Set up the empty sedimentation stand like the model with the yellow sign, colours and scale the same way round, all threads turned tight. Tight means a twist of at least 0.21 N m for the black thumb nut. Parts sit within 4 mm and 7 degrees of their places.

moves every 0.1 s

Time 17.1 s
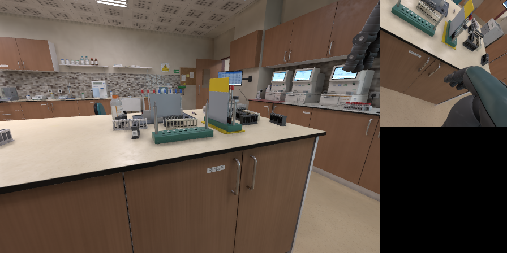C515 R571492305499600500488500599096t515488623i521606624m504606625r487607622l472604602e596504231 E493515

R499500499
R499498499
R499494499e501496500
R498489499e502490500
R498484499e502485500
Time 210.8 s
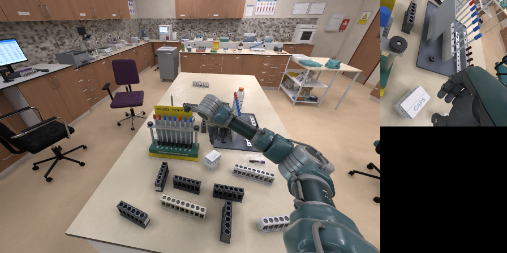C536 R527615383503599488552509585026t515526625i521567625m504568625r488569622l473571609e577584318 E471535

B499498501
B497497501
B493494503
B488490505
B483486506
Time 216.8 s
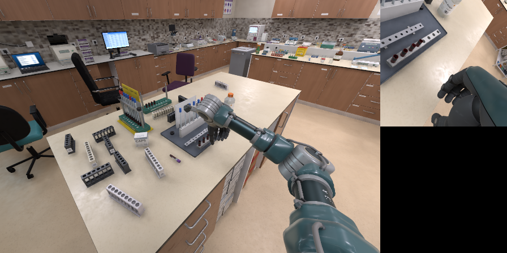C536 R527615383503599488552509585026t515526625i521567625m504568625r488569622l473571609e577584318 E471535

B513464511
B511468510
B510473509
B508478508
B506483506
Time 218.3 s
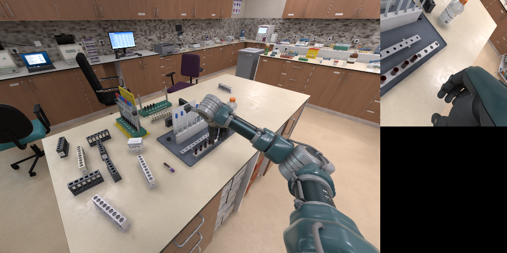C536 R527615383503599488552509585026t515526625i521567625m504568625r488569622l473571609e578584318 E471535

R499501509501493499500
R500505522501486498500
R500513532502481497500
R500521537503478496500
R500525539503476496500
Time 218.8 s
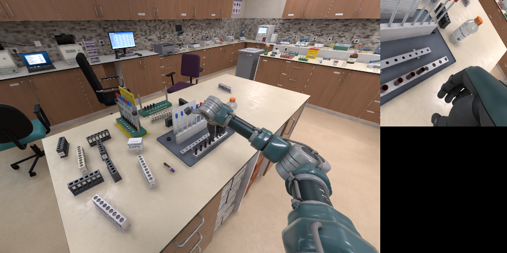C536 R528621396510599491529506596026t515526625i521567625m504568625r488569622l473571609e576585319 E471535

R500526538503476496500
R500527537503477497500
R500528536503477497500
R500527533503479497500
R500526528503482497500
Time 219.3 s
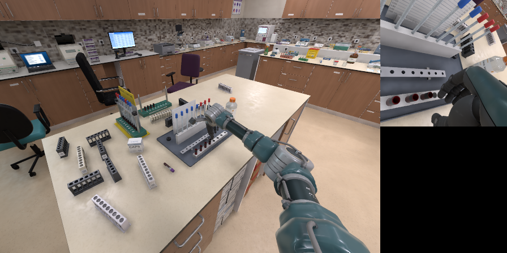C536 R528635417519598500488502599026t515526625i521567625m504568625r488569622l473571609e568588322 E471535

R500523520503487498500
R500517512503492499500
R500509504502496500500
hold
hold
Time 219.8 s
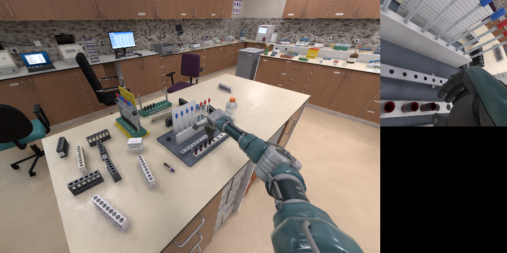C536 R528643424520598505474500597026t515526625i521567625m504568625r488569622l473571609e563590323 E471535

hold
R499510499
R499520499
R499521498
R499516497
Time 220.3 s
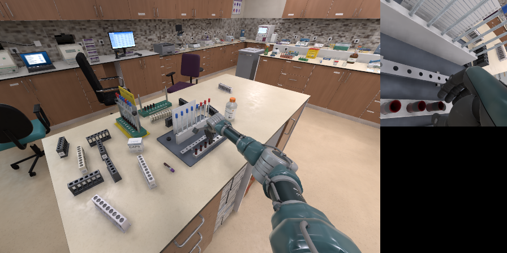C536 R528649424520598505474500597026t515526625i521567625m504568625r488569622l473571609e561592323 E471535

R499508497
R500502498
hold
hold
Rt500506500i500497500m500497500
Rt500509499i501494499m500494498
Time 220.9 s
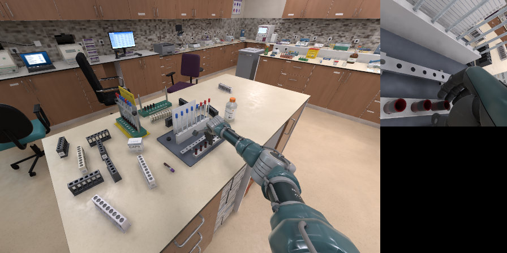C536 R528652424520598506474500597025t515527625i521567625m504567625r488569622l473571609e560593322 E471535

Rt500509499
Rt501510498i500494498m500494497
Rt502509498i499494498m500495497
Rt502509498i499494498m501495497
Rt501510497m501495497
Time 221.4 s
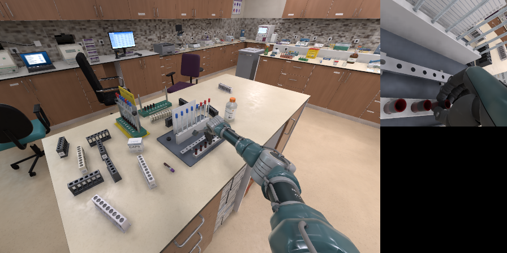C536 R528652424520598506474500597008t516537624i522560624m504560622r488569622l473571609e560593322 E471535

Rt500511497i500494498m501495497
Rt499511497
hold
Ri499495498
Rt499511496
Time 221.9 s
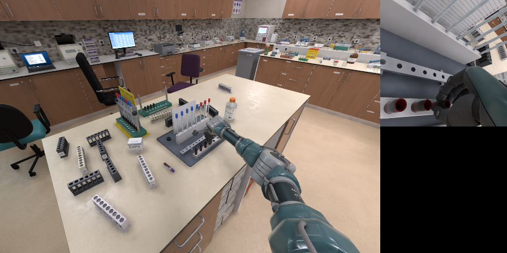C536 R528652424520598506474500597006t516538624i522559623m504559621r488569622l473571609e560593323 E471535

hold
hold
R499485495e505492503
R499470491
R499458484
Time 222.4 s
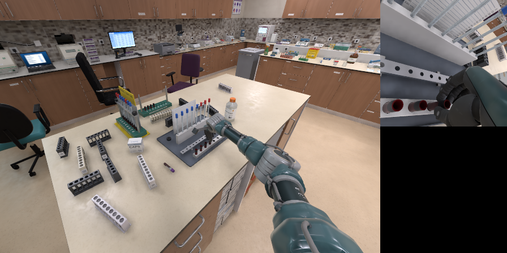C536 R528646422520598506474500597006t516538624i522559623m504559621r488569622l473571609e564591322 E471535

R497455477
R496454473
R496455472
R496455472
R496455472
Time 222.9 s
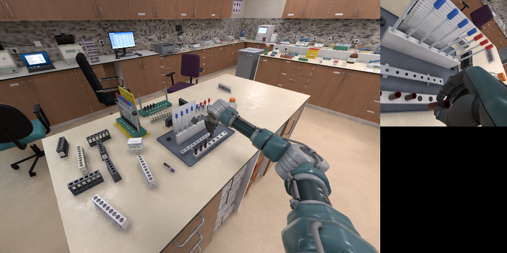C536 R527623410520598506474499597006t516538624i522559623m504559621r488569622l473571609e576584319 E471535

R496455472
R496455472
R496455472
R496456473e507485499
R496463477499499500500e505486500
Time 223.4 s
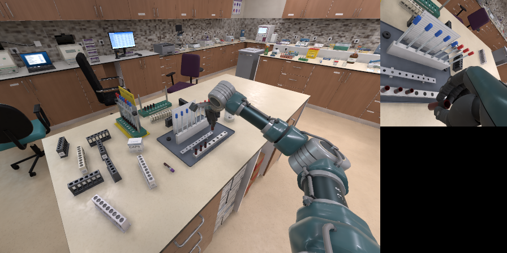C536 R525600396520598506475499597006t516538624i522559623m504559621r488569622l473571609e582576317 E471535

R498472482
R498485489
hold
hold
hold
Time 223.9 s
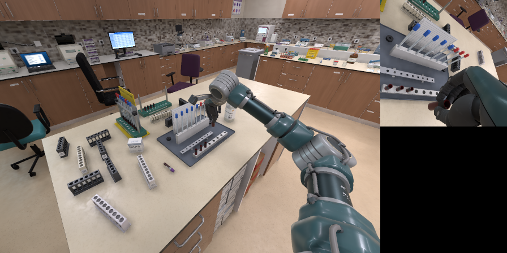C536 R524593392520598505474500597006t516538624i522559623m504559621r488569622l473571609e583573317 E471535

B500501500
B498505498
B495513495
B492523492
B489532489
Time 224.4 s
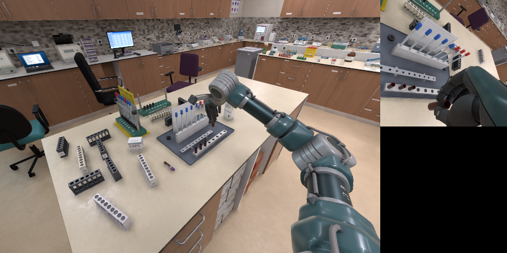C536 R524593391520598505474500597006t516538624i522559623m504559621r488569622l473571609e582573316 E471535

B486540487
B483548484
B481554482
B480559480
B479562479
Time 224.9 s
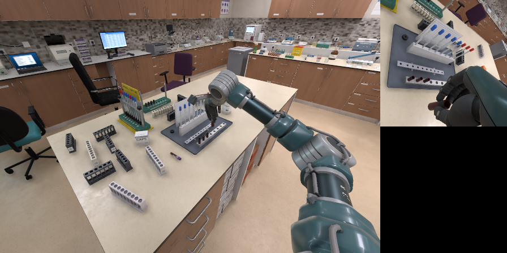C536 R524593391520598505474500597006t516538624i522559623m504559621r488569622l473571609e583573317 E471535

R500499499 B478564477
B477565477
B478565477
B478564478
B479560479
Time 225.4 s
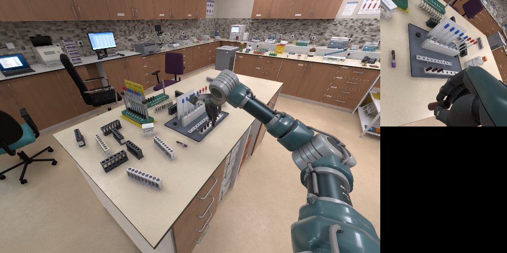C536 R524592392520598505474500597006t516538624i522559623m504559621r488569622l473571609e583573317 E471535

B481556481
B483550483
B485543486
B488534488
B491526491
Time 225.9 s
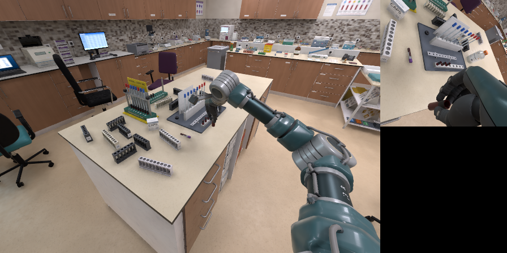C536 R525592392520598505474500597006t516538624i522559623m504559621r488569622l473571609e584573318 E471535

B494517494
B497508497
B501503499
B505503498
B510507496
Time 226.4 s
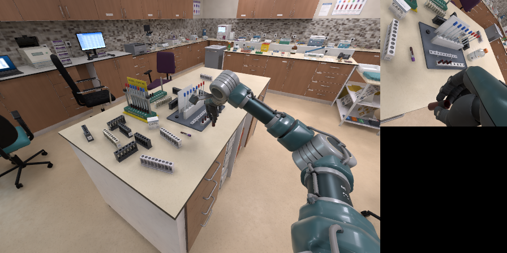C536 R525593392520598505474500597006t516538624i522559623m504559621r488569622l473571609e583573317 E471535

B514511494
B518515493
B522518492
B526521490
B530523488
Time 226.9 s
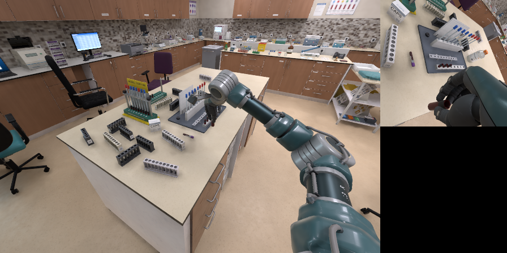C536 R524592392520598505474500597006t516538624i522559623m504559621r488569622l473571609e582573318 E471535

B533526487
B537528486
B540531484
B543533483
B546535482
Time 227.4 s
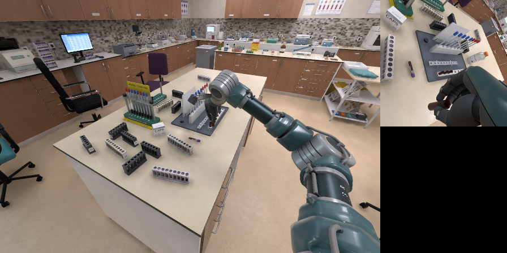C536 R524593392520598505474500597006t516538624i522559623m504559621r488569622l473571609e583573317 E471535

B549537481
B551539480
B552540479
B554541479
B555542478
